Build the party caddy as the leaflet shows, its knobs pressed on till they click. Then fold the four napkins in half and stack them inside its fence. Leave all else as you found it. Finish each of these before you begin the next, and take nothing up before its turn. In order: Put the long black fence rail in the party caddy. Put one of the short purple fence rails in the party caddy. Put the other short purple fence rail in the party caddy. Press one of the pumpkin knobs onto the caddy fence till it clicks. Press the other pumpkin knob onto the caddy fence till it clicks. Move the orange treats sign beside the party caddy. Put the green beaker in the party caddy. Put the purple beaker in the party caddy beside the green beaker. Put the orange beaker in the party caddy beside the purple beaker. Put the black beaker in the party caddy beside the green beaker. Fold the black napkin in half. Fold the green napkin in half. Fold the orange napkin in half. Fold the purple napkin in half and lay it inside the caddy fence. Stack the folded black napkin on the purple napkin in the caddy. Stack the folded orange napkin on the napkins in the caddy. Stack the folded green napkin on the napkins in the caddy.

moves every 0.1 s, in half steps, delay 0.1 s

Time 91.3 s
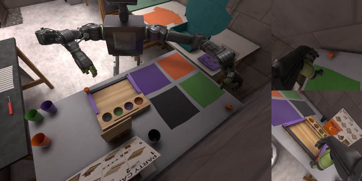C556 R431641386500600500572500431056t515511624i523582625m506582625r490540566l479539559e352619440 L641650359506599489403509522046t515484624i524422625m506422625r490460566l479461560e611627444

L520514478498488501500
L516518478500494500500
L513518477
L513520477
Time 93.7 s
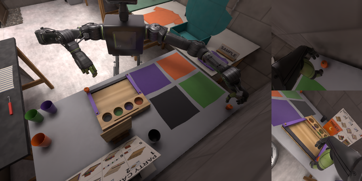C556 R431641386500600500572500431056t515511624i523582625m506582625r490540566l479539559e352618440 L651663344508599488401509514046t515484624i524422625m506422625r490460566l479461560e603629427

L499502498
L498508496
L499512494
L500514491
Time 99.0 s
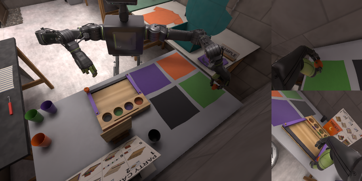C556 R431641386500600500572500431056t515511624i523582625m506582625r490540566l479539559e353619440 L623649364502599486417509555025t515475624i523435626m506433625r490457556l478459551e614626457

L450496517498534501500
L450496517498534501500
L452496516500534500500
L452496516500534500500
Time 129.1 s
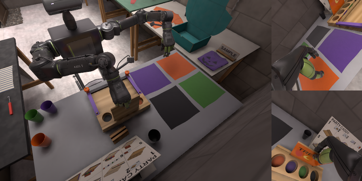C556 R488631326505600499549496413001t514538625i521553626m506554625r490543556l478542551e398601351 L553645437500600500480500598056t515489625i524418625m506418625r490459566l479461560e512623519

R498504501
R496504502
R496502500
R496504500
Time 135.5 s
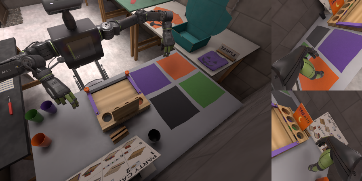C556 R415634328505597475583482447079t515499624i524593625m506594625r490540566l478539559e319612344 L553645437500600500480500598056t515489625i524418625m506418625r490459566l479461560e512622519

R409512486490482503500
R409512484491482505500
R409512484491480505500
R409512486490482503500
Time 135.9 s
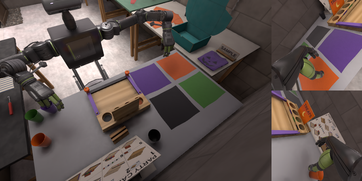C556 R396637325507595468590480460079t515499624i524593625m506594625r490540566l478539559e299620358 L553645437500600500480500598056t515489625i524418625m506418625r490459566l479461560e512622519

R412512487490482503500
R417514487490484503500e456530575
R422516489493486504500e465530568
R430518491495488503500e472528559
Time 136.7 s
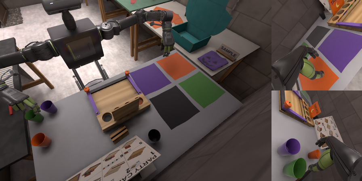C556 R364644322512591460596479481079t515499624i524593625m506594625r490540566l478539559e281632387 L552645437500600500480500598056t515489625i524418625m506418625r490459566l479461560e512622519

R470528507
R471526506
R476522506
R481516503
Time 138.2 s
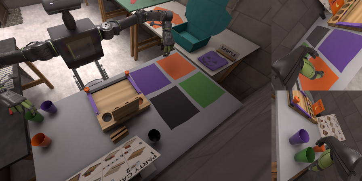C556 R354653323512591460596479482079t515499624i524593625m506594625r490540566l478539559e278635398 L552645437500600500480500598056t515489625i524418625m506418625r490459566l479461560e512622519

hold
R502502499
R502504499
R502512499
R500516500
R499520498
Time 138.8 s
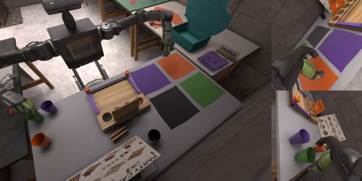C556 R355654324512591460596479482079t515499624i524593625m506594625r490540566l478539559e278635398 L552645437500600500480500598056t515489625i524418625m506418625r490459566l479461560e512622519

R501522497
R502524499
R502522499e500506504
R502520499e500510504
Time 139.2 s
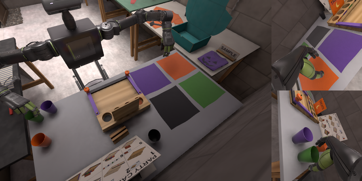C556 R355659324512591460596479482079t515499624i524593625m506594625r490540566l478539559e278635400 L552645437500600500480500598056t515489625i524418625m506418625r490459566l479461560e512622519

R501518497
R501514497
R500508500
R500502500
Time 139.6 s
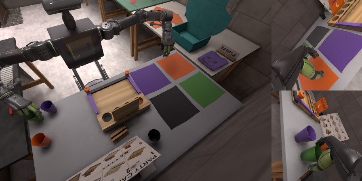C556 R355663323512591460596479482079t515499624i524593625m506594625r490540566l478539559e278636400 L552645437500600500480500598056t515489625i524418625m506418625r490459566l479461560e512622519

hold
R501500497t500505500i500495500m500495500
hold
Ri500495500m500495500
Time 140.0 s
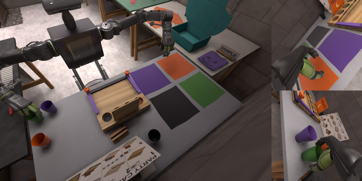C556 R355663324512591460596479482074t515502624i524591625m506591625r490540566l478539559e278636401 L552645437500600500480500598056t515489625i524418625m506418625r490459566l479461560e512622519

Rt500504500i500495500m500495500
Rt500504500i500495500m500495500
Rt500504500i500495500m500495500
Rt500504500i500495500m500495500
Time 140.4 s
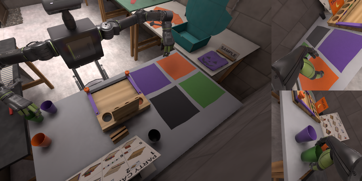C556 R355663324512591460596479482063t515507624i524585625m506585625r490540566l478539559e278636401 L552645437500600500480500598056t515489625i524418625m506418625r490459566l479461560e512622519

Rt500504500i500495500m500495500
Rt500504500i500495500m500495500
Rt500499500i500495500m500501500
Rt500501500i500499500m500499500
Rt500506500i500499500m500498500
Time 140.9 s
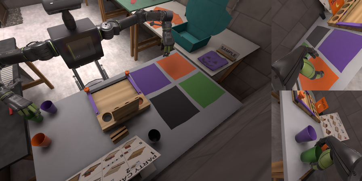C556 R355663324512591460596479482057t515508624i524579626m506581625r490540566l478539559e278636401 L552645437500600500480500598056t515489625i524418625m506418625r490459566l479461560e512622519

Rt501511499i500497499m500495499r500500497l501500498
hold
Ri499495500m500494499r500500497l501501497
Rt500509500r500500497
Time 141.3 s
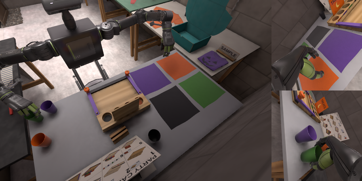C556 R355663324512591460596479482055t515510624i524579625m506581625r490540564l479539558e278636401 L552645437500600500480500598056t515489625i524418625m506418625r490459566l479461560e512622519

Rl500500498
Rr500500497l500500498
hold
Rm500496499r500501497l500501498
hold
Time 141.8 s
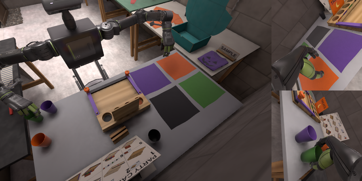C556 R355663324512591460596479482054t515510624i523578626m506580625r490541559l479540554e278636401 L552645437500600500480500598056t515489625i524418625m506418625r490459566l479461560e512622519

hold
R501494497r500501498l500501498
R501488497
R501476497
R501466497r499501499
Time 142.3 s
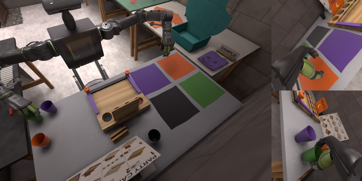C556 R355662324512591460596479482054t515510624i524578626m506580625r490542557l478542552e278636400 L552645437500600500480500598056t515489625i524418625m506418625r490459566l479461560e512622519

R501456497
R504450498
R512446498
R521446498
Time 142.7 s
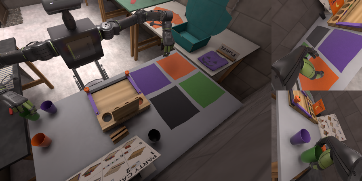C556 R355653324512591460596479482054t515510624i523578626m506580625r490542556l478542551e278635398 L552645437500600500480500598056t515489625i524418625m506418625r490459566l479461560e512622519

R536454499
R550462501
R566472502500498500500
R577480505
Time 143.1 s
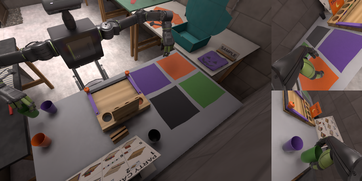C556 R362643324512591460596480482054t515510624i523578626m506580625r490543556l478542551e280632389 L552645437500600500480500598056t515489625i524418625m506418625r490459566l479461560e512622519

R582490507499496498500
R585496508499494498500
R590500508500494500500
R590502509500494500500
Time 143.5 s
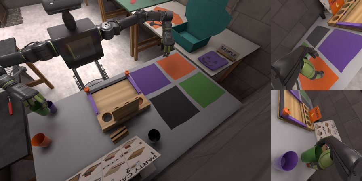C556 R379640326513591460597479485054t515510624i523578626m506580625r490543556l478542551e285627376 L553645437500600500480500598056t515489625i524418625m506418625r490459566l479461560e512622519

R589504510499492498500
R589504510499492498500
R586504509500492500500
R586504509500492500500e563474440
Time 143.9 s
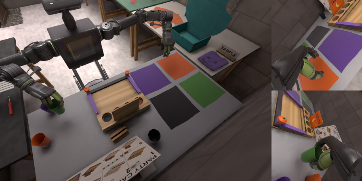C556 R399641328515591461597479489054t515510624i523578626m506580625r490543556l478542551e297622360 L553645437500600500480500598056t515489625i524418625m506418625r490459566l479461560e512622519

R586504509499494498500
R585504508499494498500
R584506510502492499500
R584504510500492500500
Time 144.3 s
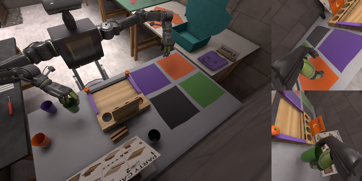C556 R418642330517591461598480494054t515510624i523578626m506580625r490543556l478542551e312617347 L553645437500600500480500598056t515489625i524418625m506418625r490459566l479461560e512622519

R584502510499494498500
R585504508499494498500
R583504509499494498500e581488474
R584504510499494498500e584488479
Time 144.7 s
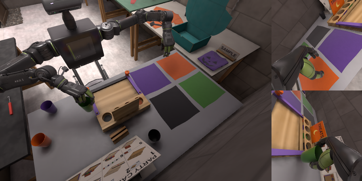C556 R437643333519591463598480499054t515510624i523578626m506580625r490543556l478542551e330615339 L553645437500600500480500598056t515489625i524418625m506418625r490459566l479461560e512622519

R584502510500492500500e584490484
R583504509500492500500e584496488
R578506507499494498500e575498493
R569508503499496498500
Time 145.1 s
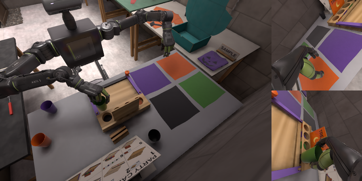C556 R456644335520591464598480504054t515510624i523578626m506580625r490543556l478542551e348613335 L553645437500600500480500598056t515489625i524418625m506418625r490459566l479461560e512623519

R555508498499496498500
R545512495
R534514491
R526514489t499510499i500495499m500496500
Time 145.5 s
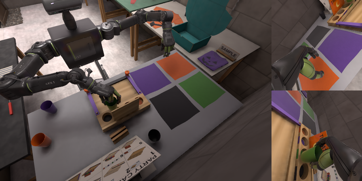C556 R469647335521591464598480507054t515510624i523578626m506580625r490543556l478542551e361614335 L553645437500600500480500598056t515489625i524418625m506418625r490459566l479461560e512622519

R519512488
R513510491
R508504494
R504502495
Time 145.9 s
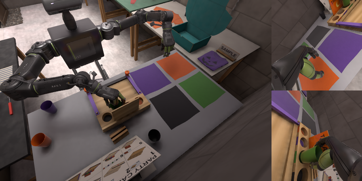C556 R474650333522591464598479507054t514510624i524578625m506581626r490543556l478542551e365616335 L553645437500600500480500598056t515489625i524418625m506418625r490459566l479461560e512622519

hold
hold
Rt501509500m500495499
hold
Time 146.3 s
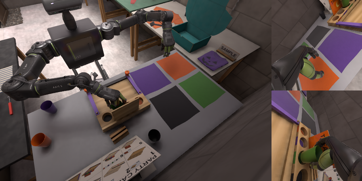C556 R475651332522591464598479507054t514510624i524578625m506581626r490543556l478542551e366616335 L553645437500600500480500598056t515489625i524418625m506418625r490459566l479461560e512622519

hold
hold
R496498502
R495496503
Rt502510500
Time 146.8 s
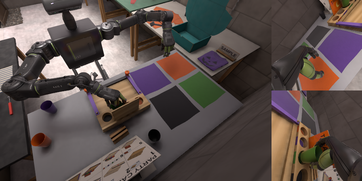C556 R475651332522591464598479507054t514510624i524578625m506580625r490543556l478542551e366616335 L553645437500600500480500598056t515489625i524418625m506418625r490459566l479461560e512622519

hold
hold
hold
R498502501
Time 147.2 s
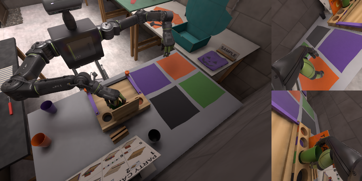C556 R475650332522591464598479507054t515510625i524578625m506580625r490543556l478542551e366616335 L553645437500600500480500598056t515489625i524418625m506418625r490459566l479461560e512622519

R498504501500498500500
R500508500
R499508498
R497508499
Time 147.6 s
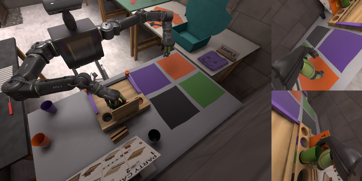C556 R475652332522591464598479508054t515510625i524578625m506580625r490543556l478542551e366617335 L553645437500600500480500598056t515489625i524418625m506418625r490459566l479461560e512622519

R498508501
R498510501
R498510501
R497510499
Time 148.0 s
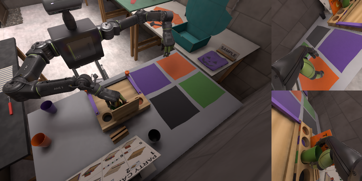C556 R475654332522591464598479508054t515510625i524578625m506580625r490543556l478542551e366618335 L553645437500600500480500598056t515489625i524418625m506418625r490459566l479461560e512622519

R498510501
R496510502
R496508502
R497508499
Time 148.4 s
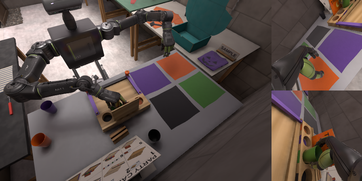C556 R475657332522591464598479508054t515510625i524578625m506580625r490543556l478542551e366620335 L553645437500600500480500598056t515489625i524418625m506418625r490459566l479461560e512622519

R497506499
R498506501
R498504501t500510499
R498504501
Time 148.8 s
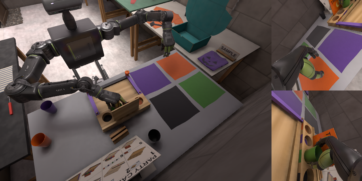C556 R475658332522591464598479508054t515510625i524578625m506580625r490543556l478542551e366621335 L553645437500600500480500598056t515489625i524418625m506418625r490459566l479461560e512622519

R498502501
R498502501
R498502501
R496504500
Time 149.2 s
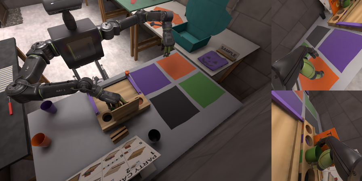C556 R475660332522591464598479508054t515510624i524578625m506580625r490543556l478542551e366621335 L553645437500600500480500598056t515489625i524418625m506418625r490459566l479461560e512622519

R496504500
R497498499
hold
hold
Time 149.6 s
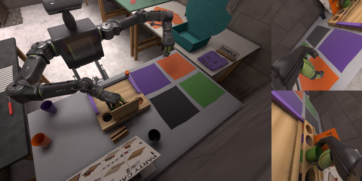C556 R475660332522591464598479508054t514510624i524578625m506581625r490543556l478542551e366622335 L553645437500600500480500598056t515489625i524418625m506418625r490459566l479461560e512622519

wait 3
Rt501508500i499496500m500496500
Rt500503500i500498500m500498500
Rt500499500i500501500m500501500
Rt500497500i500503500m500503500
Rt500496500i500505500m500505500
Rt500493500i500509500m500507500r500500503l501498502
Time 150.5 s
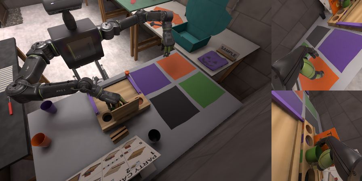C556 R475660332522591464598479508059t514508624i524581625m506583626r490543556l478542551e366622335 L553645437500600500480500598056t515489625i524418625m506418625r490459566l479461560e512622519

Rt501497500r500499504l500499502
Rm500503500r500498507l501498505
Rl500499504
Rt500501500r500500504
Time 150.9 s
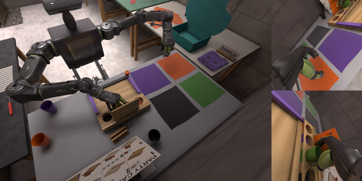C556 R475660332522591464598479508070t515504624i524589625m506589626r490541562l479540555e366622335 L553645437500600500480500598056t515489625i524418625m506418625r490459566l479461560e512622519

Rr500500502l500500502
Rr500500502
Rl501500502
Rr500500502
R497494499
R497490499l500500501
R498482501
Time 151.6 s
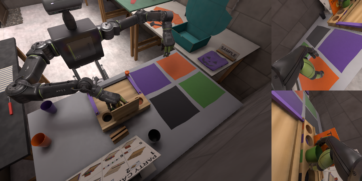C556 R475660332522591464598479508069t515505624i524589625m506589626r490541566l479539559e366622335 L553645437500600500480500598056t515489625i524418625m506418625r490459566l479461560e512622519

R496474502
R493466504
R488460506
R475458513
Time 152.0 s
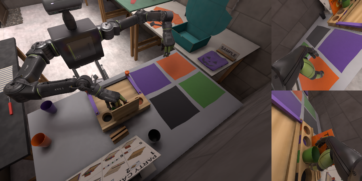C556 R475655332522591464598479508069t515505624i524589625m506589626r490541566l478539560e365619335 L553645437500600500480500598056t515489625i524418625m506418625r490459566l479461560e512622519

R461462516t500497500i500503500m500503500
R445468520500502500500t500495500i500505500m500505500
R431474520
R420482515500502500500
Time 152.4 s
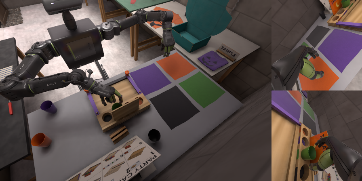C556 R467647336522591464598479507074t515502624i524592625m506592626r490541566l478539560e359616334 L553645437500600500480500598056t515489625i524418625m506418625r490459566l479461560e512622519

R412490508e418496507
R407496503503502501500e412498512
R406498501503504501500e410504517
R408500501e413510523
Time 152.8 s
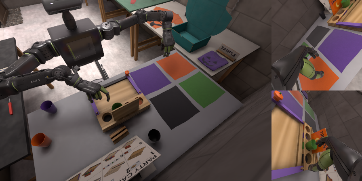C556 R449645338522591464598479506078t515500624i524594625m506594626r490541566l478539560e341615336 L553645437500600500480500598056t515489625i524418625m506418625r490459566l479461560e512622519

R410500500500502500500e412508530
R411500499500502500500
R409500498500504500500
R407500499
